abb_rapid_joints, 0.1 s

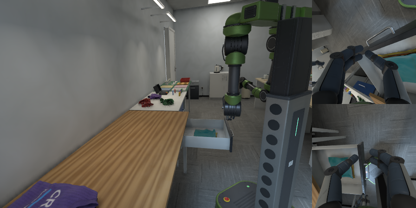R joints 22 0 105 41 -82 110, 517 -313 908, 16 -1 -99, -66 -74 -10, 26, tips 0 -22 146, 12 21 147, -12 21 146. L joints -51 -6 102 -11 -94 -34, 346 -114 842, 20 -56 -80, 2 82 -57, 4, tips 0 11 146, 12 -10 147, -12 -10 146. Torso joints 698. Base. Camera -616 1114 1411, 86 -44 -27, -47 -88 -6
T_ROB_R: MoveAbsJ [21.9,0.4,105.2,40.5,-82.2,110.3], vmax, fine, tool0;
T_ROB_R: g_MoveTo 26.3;
T_ROB_R: Set_thumb [0.0,-22.3,145.7];
T_ROB_R: Set_index [11.5,21.0,146.8];
T_ROB_R: Set_middle [-11.5,21.1,146.2];
T_ROB_L: MoveAbsJ [-50.7,-5.8,101.7,-10.9,-94.0,-33.9], vmax, fine, tool0;
T_ROB_L: g_MoveTo 3.7;
T_ROB_L: Set_thumb [0.0,10.7,145.5];
T_ROB_L: Set_index [11.5,-10.1,146.6];
T_ROB_L: Set_middle [-11.5,-10.1,146.4];
Set_torso [698.5];
Set_base [0.0,0.0,0.0];

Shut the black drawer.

T_ROB_R: MoveAbsJ [27.3,-1.2,109.5,41.3,-85.0,108.0], vmax, fine, tool0;
T_ROB_R: g_MoveTo 26.5;
T_ROB_R: Set_thumb [0.0,-22.2,145.7];
T_ROB_R: Set_index [11.5,21.4,146.9];
T_ROB_R: Set_middle [-11.5,20.9,146.2];
T_ROB_L: MoveAbsJ [-53.0,-5.1,100.8,-7.8,-94.5,-21.2], vmax, fine, tool0;
T_ROB_L: g_MoveTo 3.1;
T_ROB_L: Set_thumb [0.0,10.2,145.1];
T_ROB_L: Set_index [11.5,-10.3,146.5];
T_ROB_L: Set_middle [-11.5,-10.7,146.4];
Set_base [-0.1,-0.1,0.0];
